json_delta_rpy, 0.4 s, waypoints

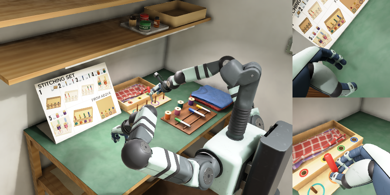R 635 -174 132, 57 42 -70, 41 -89 -20, 7, tips 13 29 104, 19 48 105, 5 49 105, -8 36 47. L 438 241 130, 0 0 -100, -100 -1 0, 40, tips 12 -14 104, 20 -66 105, 6 -66 105, -8 -34 56. Base. Camera -282 959 976, 55 -66 -51, -74 -67 7

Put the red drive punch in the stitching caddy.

{"right": {"position": {"x": 101.8, "y": 54.8, "z": -2.8}, "rotation": {"roll": 1.0, "pitch": -27.0, "yaw": 0.3}, "grip": 0.00, "thumb": {"thumb_x": 1.9, "thumb_y": 13.5, "thumb_z": -4.7}, "index": {"index_x": -1.2, "index_y": -7.3, "index_z": -2.8}, "middle": {"middle_x": -0.2, "middle_y": -5.8, "middle_z": -2.7}, "ring": {"ring_x": 0.0, "ring_y": -0.4, "ring_z": 0.6}}, "left": {"position": {"x": 0.1, "y": 0.1, "z": -0.1}, "rotation": {"roll": 0.0, "pitch": 0.1, "yaw": 0.0}, "thumb": {"thumb_x": 0.1, "thumb_y": 0.2, "thumb_z": 0.0}, "index": {"index_x": 0.0, "index_y": -0.1, "index_z": 0.0}, "middle": {"middle_x": 0.0, "middle_y": -0.1, "middle_z": 0.0}, "ring": {"ring_x": 0.0, "ring_y": 0.0, "ring_z": 0.1}}, "base": {"forward": 0.2, "left": -0.1, "turn_left": 0.0}}
